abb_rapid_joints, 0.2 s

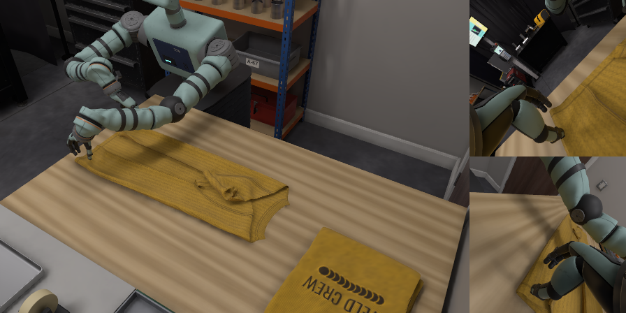R joints 82 33 -46 106 110 -92 15, 458 56 47, 0 0 -100, -9 100 1, 42, tips 13 12 104, 18 66 105, 3 67 105. L joints 89 21 -10 44 102 -115 -22, 693 78 48, 0 0 -100, -9 100 0, 42, tips 13 -12 105, 18 -67 105, 3 -67 105. Torso joints 111. Base. Camera 1249 1090 923, -62 -45 -65, -59 81 1
T_ROB_R: MoveAbsJ [82.1,32.6,-46.3,106.4,110.0,-91.8,14.6], vmax, fine, tool0;
T_ROB_R: g_MoveTo 41.9;
T_ROB_R: Set_thumb [13.0,12.1,104.4];
T_ROB_R: Set_index [17.8,66.5,105.5];
T_ROB_R: Set_middle [3.4,66.8,105.3];
T_ROB_L: MoveAbsJ [89.3,21.0,-10.1,44.0,101.5,-115.4,-22.0], vmax, fine, tool0;
T_ROB_L: g_MoveTo 41.7;
T_ROB_L: Set_thumb [12.5,-12.4,104.8];
T_ROB_L: Set_index [17.7,-66.6,105.0];
T_ROB_L: Set_middle [3.0,-66.8,105.2];
Set_torso [110.8];
Set_base [0.0,0.0,0.0];

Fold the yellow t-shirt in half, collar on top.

T_ROB_R: MoveAbsJ [81.4,32.3,-46.6,106.1,109.1,-91.4,14.0], vmax, fine, tool0;
T_ROB_R: g_MoveTo 42.1;
T_ROB_R: Set_thumb [13.1,12.4,104.4];
T_ROB_R: Set_index [17.8,66.1,105.4];
T_ROB_R: Set_middle [3.4,66.4,105.2];
T_ROB_L: MoveAbsJ [89.1,20.8,-10.1,43.3,100.8,-114.5,-23.2], vmax, fine, tool0;
T_ROB_L: Set_thumb [12.6,-12.1,104.8];
T_ROB_L: Set_index [17.6,-66.8,105.0];
T_ROB_L: Set_middle [3.1,-66.9,105.2];
Set_base [0.0,-0.1,0.0];
